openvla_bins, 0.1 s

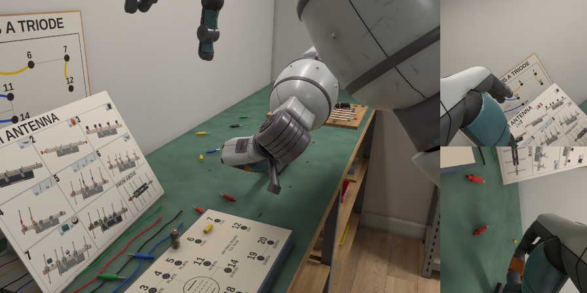R 77 52 1019, 29 31 90, -92 -16 36, 8, tips 26 38 133, 27 75 135, 9 56 78. L -71 -181 582, -34 75 57, 72 59 -35, 119, tips 21 14 152, 30 -130 154, 6 -130 154. Base. Camera 498, 0 -93 -37

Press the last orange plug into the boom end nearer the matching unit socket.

128 123 124 128 128 128 0 128 124 129 128 131 130 128 128 127 128 128 128 128 128 128 255 128 128 128 128 128 128 128 128 128 128 128 128
